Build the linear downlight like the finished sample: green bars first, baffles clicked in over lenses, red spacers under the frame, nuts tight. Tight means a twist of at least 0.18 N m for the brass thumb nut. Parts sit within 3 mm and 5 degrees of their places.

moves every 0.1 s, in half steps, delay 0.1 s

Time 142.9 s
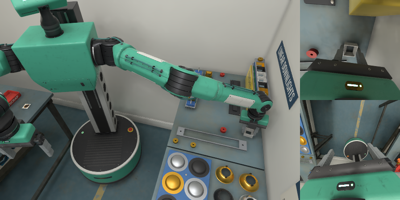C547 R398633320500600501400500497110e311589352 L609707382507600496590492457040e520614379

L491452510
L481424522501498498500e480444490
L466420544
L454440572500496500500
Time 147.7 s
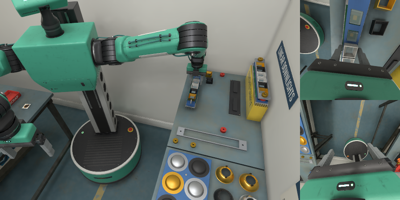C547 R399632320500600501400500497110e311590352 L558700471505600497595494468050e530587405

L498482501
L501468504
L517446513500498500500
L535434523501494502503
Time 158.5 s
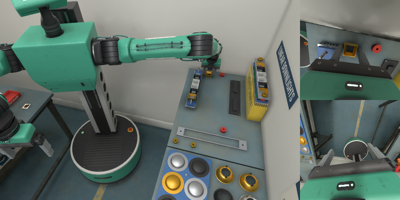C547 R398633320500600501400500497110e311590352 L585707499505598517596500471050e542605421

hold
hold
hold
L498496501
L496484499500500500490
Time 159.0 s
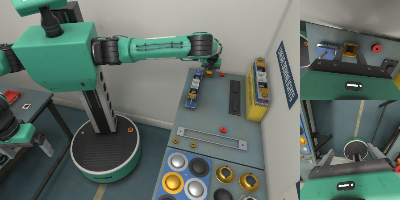C547 R398633320500600501400500497110e311590352 L585707499505598517596500471039e542605421

L495466496e493482488
L490438491
L479418486500502500500
L456416481
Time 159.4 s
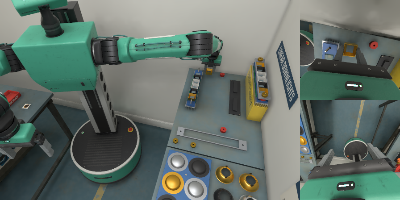C547 R399633320500600501400500497110e311589352 L584698497505598517596500471039e541601418

L431432478500504500500
L418472480
L419508485500504500500
L446530493
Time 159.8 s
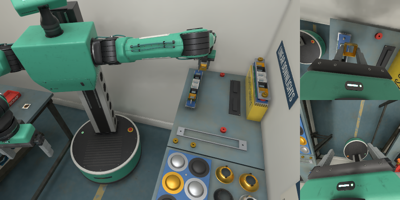C547 R398633320500600501400500497110e311589352 L570688493506598517595500469039e535593408

L476532497
L493522502
hold
hold
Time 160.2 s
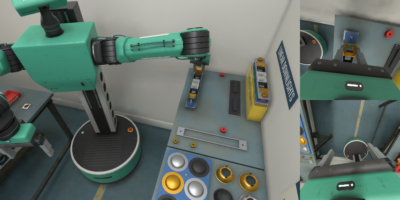C547 R399633320500600501400500497110e311589352 L565693492506598517595500468039e534593407

hold
hold
hold
hold
L499506502
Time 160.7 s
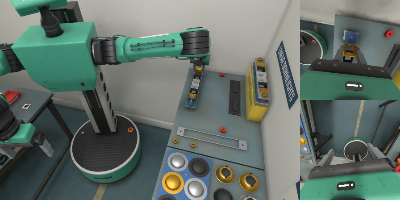C547 R398633320500600501400500497110e311589352 L565693492506598517595500468039e534593407

L498514501498500501500e504500509
L498518501e505500512
L498518501
L499514502500498500500
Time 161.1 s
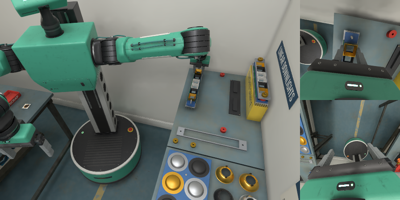C547 R399633320500600501400500497110e311590352 L565696492505599516595500468039e535593409

L498514501
L498514501
L498518501
L498524501
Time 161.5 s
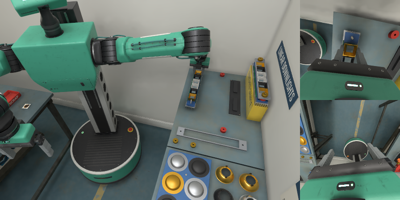C547 R398633320500600501400500497110e311589352 L565699492505599516595500468039e536594410

L498530501
hold
hold
hold
L498516501
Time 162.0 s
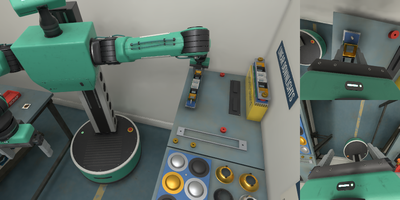C547 R398633320500600501400500497110e311589352 L565699492506598516595500468039e536594410

L498504501499500502511
L498502501
hold
L496492501
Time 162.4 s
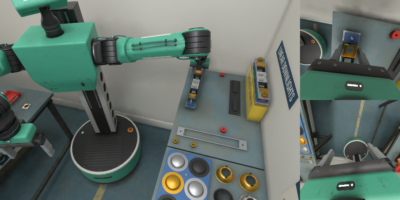C547 R399633320500600501400500497110e311590352 L566700492505599516595501468050e536595410

L498490501
L498484499
L501474498
L507452496
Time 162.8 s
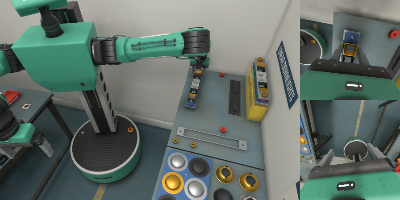C547 R398633320500600501400500497110e311590352 L565697491505599516595501468050e535594409

L522436496498500499492
L554444501
L583468509
L598490514
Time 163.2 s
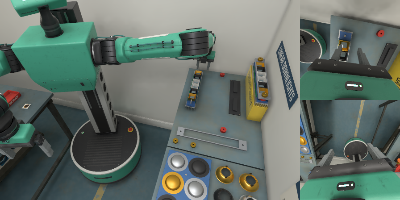C547 R398633320500600501400500497110e311589352 L573687491505599516595500468050e534593406

L601498517501502498500e526530539
L597508516e526530545
L592518514e527536550
L578538512501500498500e525540549
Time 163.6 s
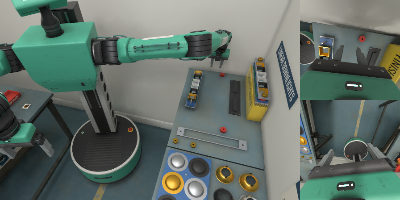C547 R399633320500600501400500497110e311589352 L594687494505599516595501468042e539599414

L564552508
L540548505
L520532504
L504514501
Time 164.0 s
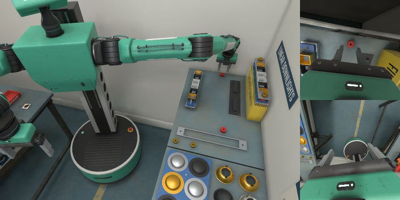C547 R399633320500600501400500497110e311590352 L606697495505599517595501468042e543607423

hold
hold
hold
hold
L499508504
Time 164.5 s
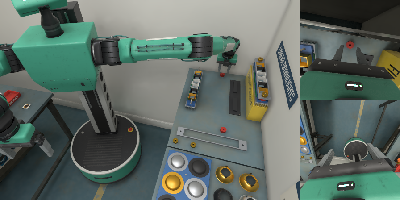C547 R398633320500600501400500497110e311590352 L606698495506598517595500468042e544608424

L498520506
L500532508
L500536508
L500530506
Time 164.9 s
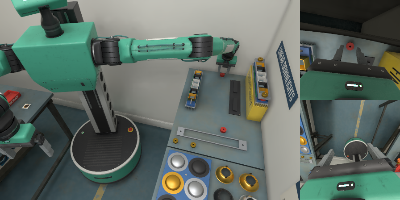C547 R398633320500600501400500497110e311590352 L606702496506598516595500468042e545609426

L498518506
L499506504
hold
hold
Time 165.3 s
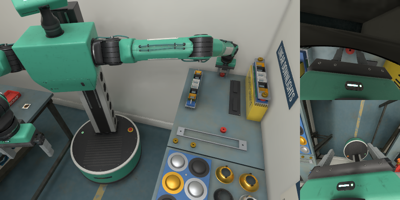C547 R399633320500600501400500497110e311590352 L607707497506598517595500468042e545611428

hold
L498498501500500500482
hold
hold
hold
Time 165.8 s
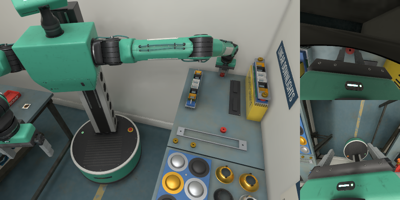C547 R398633320500600501400500497110e311590352 L607707497506598517595500468028e545611428

L498490499
L497476497
L491450495
L483422495
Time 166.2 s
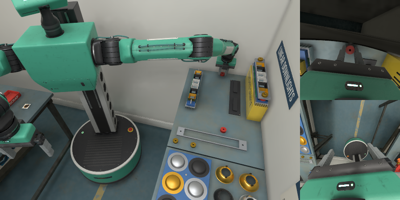C547 R399633320500600501400500497110e311590352 L606704496506598517595500468027e545610427

L461412499e483462458
L435422510e481458459
L412448524e482462468
L398476535
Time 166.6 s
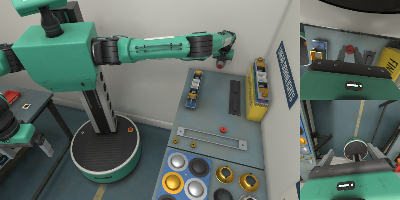C547 R398633320500600501400500497110e311589352 L597688497506598517595500468027e541603419

L395494540
L397502539
L414508531
L441512523
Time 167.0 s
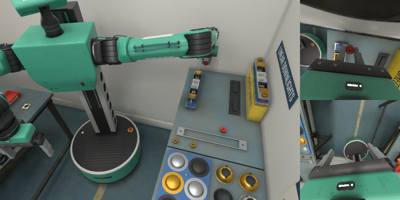C547 R399633320500600501400500497110e311589352 L576687504506598516595500468027e539598416

L467512513
hold
hold
hold
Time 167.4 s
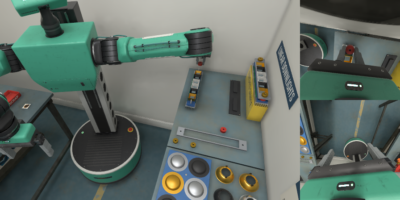C547 R399633320500600501400500497110e311589352 L570689506505599516595500468027e540598417

hold
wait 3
L495498494
L491498487
L487502480
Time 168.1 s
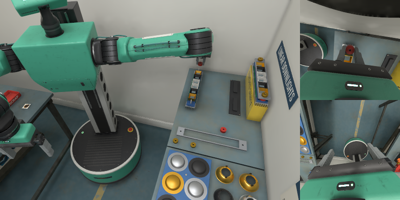C547 R399633320500600501400500497110e311589352 L570689505505599516595500468027e539598416

L486504475
L490508483
L495512494
L498512501
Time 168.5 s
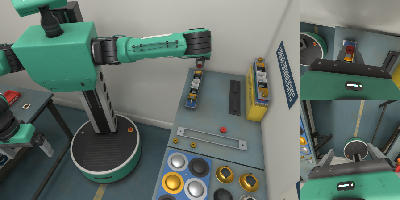C547 R398633320500600501400500497110e311589352 L568691501506598517595500468027e538596413

L499510502
hold
L498500501
hold
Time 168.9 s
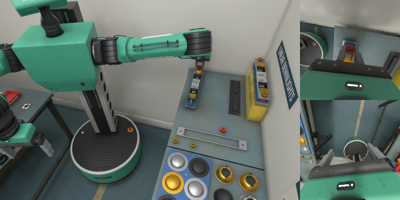C547 R399633320500600501400500497110e311589352 L568693501505598516595500468027e538597414

hold
L498506501
L498516501
L497524503
L499526504
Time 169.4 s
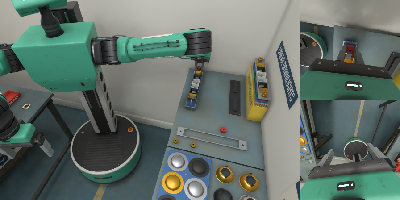C547 R398633320500600501400500497110e311589352 L568695501505598516595500468027e538597414

L499520502
L500512500
hold
L498500501
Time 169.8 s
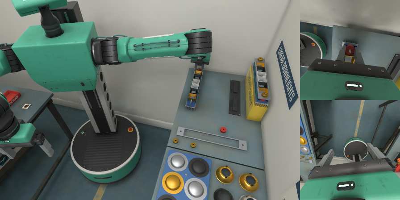C547 R399633320500600501400500497110e311589352 L568699501505598516595500468027e539598416

hold
hold
L498498501498500499512
hold
L498498501500500500500
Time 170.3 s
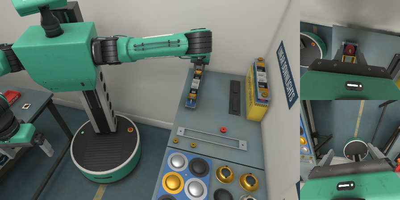C547 R399633320500600501400500497110e311589352 L568699501506599516595500468039e539598416

hold
L498490501e497492497
L498476499e493484494
L496452491e486480477
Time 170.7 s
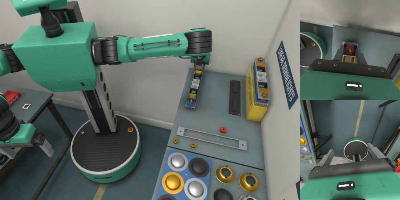C547 R399633320500600501400500497110e311590352 L568699501505599516595500468039e539598416

L495424480
L495412459498500499503
L500418435498500501500
L504442414495500503500
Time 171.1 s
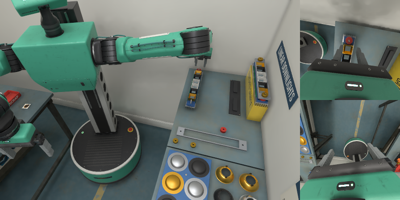C547 R398633320500600501400500497110e311589352 L567683494506599515595499468042e535592409

L509470398495500503500
L511492391495500503500
L512498387495500503500e451488440
L512498387493500502500e450486444
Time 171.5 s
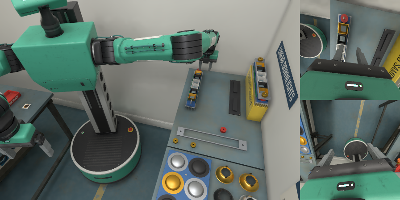C547 R399633320500600501400500497110e311589352 L570678473504599513595500468042e524588394

L512498387493500502500e449490446
L512498387494500500500
L512498387493500502500
L512498387493500502500
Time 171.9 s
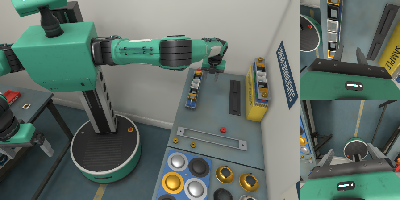C547 R398633320500600501400500497110e311589352 L573678449503600509595500468042e514586383

L512498387493500502500e455502460
L510496386494500500500e456500464
L510496386494500500500e461504468
L512498387493500502500e465512469
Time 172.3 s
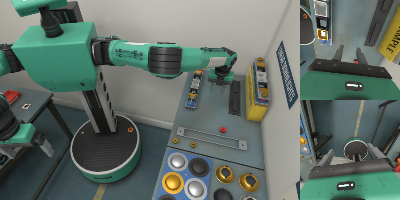C547 R399633320500600501400500497110e311589352 L575678425502600505595500468042e505587375

L512502387493500502500e472518473
L512518393493500502500e478522477
L509542403e489532480
L509564419
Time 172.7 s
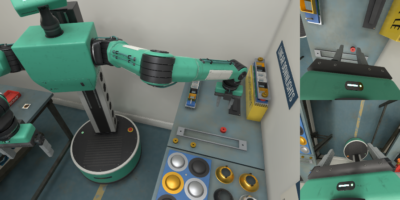C547 R398633320500600501400500497110e311589352 L578681401500600501595500468042e499590369

L506580435498500499500
L502574457
L501554475
L499528489
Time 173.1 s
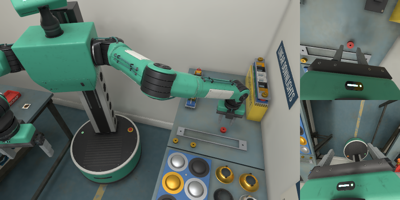C547 R399633320500600501400500497110e311589352 L580696389500600501595500468042e499600365

L497510497498500499500
hold
L499496502
hold
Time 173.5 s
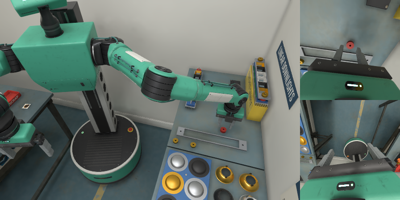C547 R398633320500600501400500497110e311589352 L580699388500600500595500468042e499603365

hold
hold
L498506501e507500504
L499516502e508510502
L499530502e510522501
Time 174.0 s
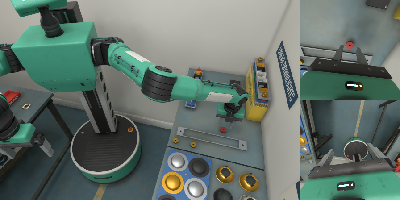C547 R398633320500600501400500497110e311589352 L580699388500600500595500468042e500602365

L499538502
L499530502
L498518501
L498504501
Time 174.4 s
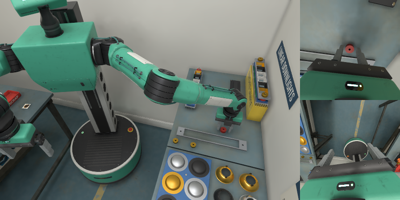C547 R399633320500600501400500497110e311589352 L580706388500600500595500468042e501606366

hold
hold
hold
L498498501500500500482
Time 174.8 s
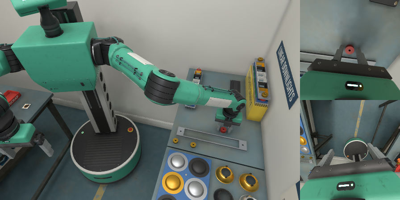C547 R398633320500600501400500497110e311589352 L580707388500600500595500468042e502607366

hold
hold
hold
L499496502
L499484502500500500495
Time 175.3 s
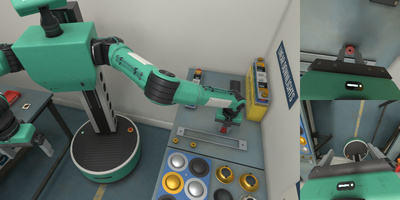C547 R398633320500600501400500497110e311589352 L580707388500600500595500468028e502607365

L497466503
L493436508
L487414517e481448501
L472414538
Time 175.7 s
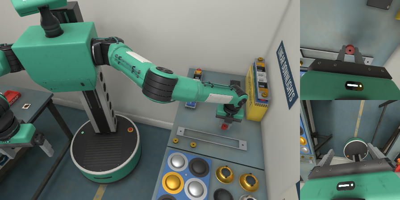C547 R399633320500600501400500497110e311589352 L580699389500600500595500468028e500604365

L457430561
L444458579500500500500
L437484588e488464507
L433498593e497468512
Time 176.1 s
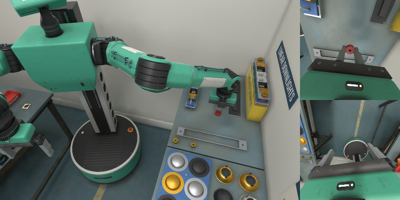C547 R398633320500600501400500497110e311589352 L570687401500600500595500468028e495592366

L433498593e502472513
L433498593e506476514
L434498591
L437500590
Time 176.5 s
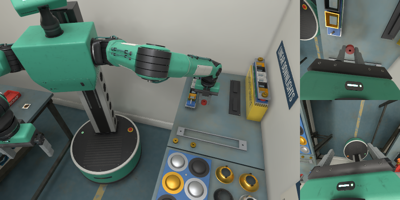C547 R399633320500600501400500497110e311589352 L557687420500600500595500468028e495585369

L443504581
L457508561
L473510536
L487506515
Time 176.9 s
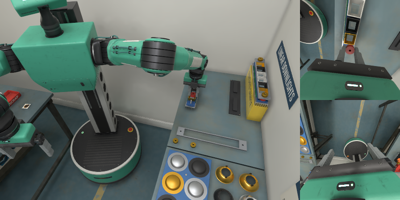C547 R398633320500600501400500497110e311589352 L547688435500600500595500468028e500582373

hold
hold
hold
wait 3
L497500495
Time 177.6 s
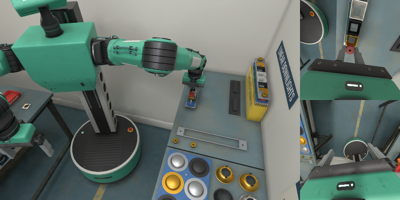C547 R399633320500600501400500497110e311589352 L546689436500600500595500468028e501582374

L495500488
L493502479e484496491
L493504475
L494510484
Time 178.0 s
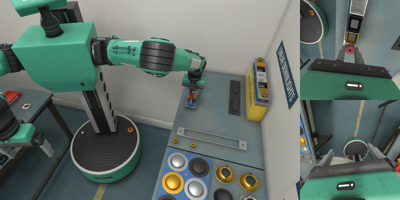C547 R399633320500600501400500497110e311589352 L545690432500600500595500468028e499582373

L495512494
L498510501
L499508502
hold
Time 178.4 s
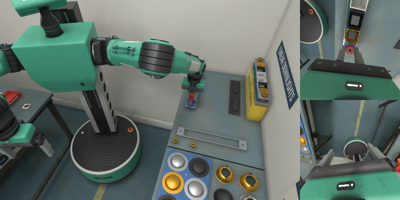C547 R399633320500600501400500497110e311589352 L545692431500600500595500468028e498583372

hold
hold
L497506503
L497516503
L499524502
